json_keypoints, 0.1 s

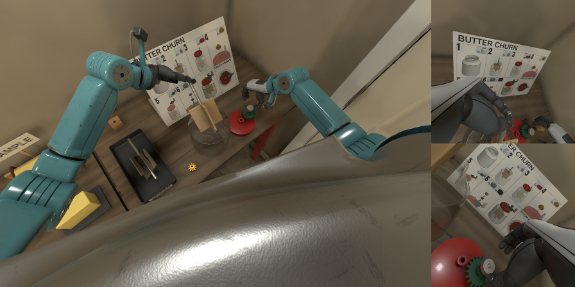R 458 -323 127, 0 0 -100, 95 32 0, 48, tips 15 15 125, 21 79 126, 4 79 126. L 491 -87 309, -17 -88 -44, -78 -16 61, 0, tips 15 -38 124, 18 -54 125, 6 -44 69. Base. Camera 80 -22 735, 39 -15 -91, -36 -93 0
{"right": {"points": [458.3, -323.4, 246.7, 425.6, -334.1, 126.7, 490.4, -312.3, 126.6], "thumb": [14.7, 15.3, 124.8], "index": [21.3, 78.6, 125.5], "middle": [4.2, 78.8, 125.6]}, "left": {"points": [511.6, 18.9, 361.4, 483.7, -88.4, 314.6, 499.2, -85.3, 302.4], "thumb": [15.2, -38.1, 123.6], "index": [17.5, -54.1, 125.5], "middle": [6.3, -43.7, 69.1]}, "base": [0.0, 0.0, 0.000]}

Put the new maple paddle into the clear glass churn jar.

{"right": {"points": [458.1, -323.6, 246.6, 425.4, -334.3, 126.6, 490.3, -312.5, 126.5], "thumb": [14.7, 15.1, 124.8], "index": [21.3, 78.1, 125.5], "middle": [4.2, 78.9, 125.6]}, "left": {"points": [494.3, 12.3, 382.3, 471.3, -93.2, 329.0, 488.0, -89.6, 318.4], "thumb": [17.3, -54.4, 117.4], "index": [19.4, -35.1, 117.3], "middle": [6.3, -43.7, 67.1]}, "base": [0.0, -0.1, 0.000]}
